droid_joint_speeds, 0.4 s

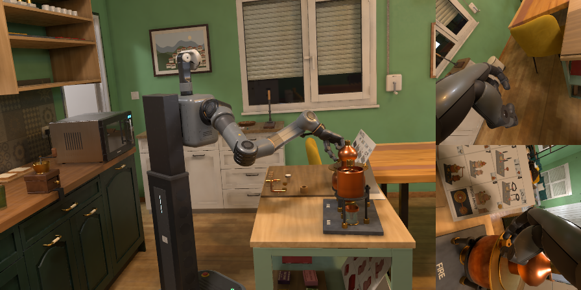R joints -25 52 26 117 21 -77 14, 380 -643 1006, -21 -45 -87, 92 -40 -1, 16, tips 17 32 123, 25 63 124, 6 65 124, -13 40 63. L joints 10 37 10 126 39 -97 13, 521 352 1056, 0 0 -100, -100 9 0, 17, tips 17 -23 108, 26 -69 109, 6 -44 75, -13 -40 67. Torso joints 700. Base. Camera -1166 -1653 1464, 63 75 -20, 75 -65 -8

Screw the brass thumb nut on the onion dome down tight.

[0.84, 0.08, -0.59, -0.62, -0.48, -1.14, 1.09, 0.98, -0.006, -0.038, 0.017, 0.003, 0.019, 0.007, 0.000, 0.019, 0.011, 0.000, 0.000, -0.007, -0.01, 0.00, 0.01, 0.01, 0.00, 0.00, 0.00, 0.82, 0.000, 0.000, 0.000, 0.000, 0.000, 0.000, 0.000, 0.000, 0.000, 0.000, 0.000, 0.000, 0.000, 0.000, 0.000, 0.002]
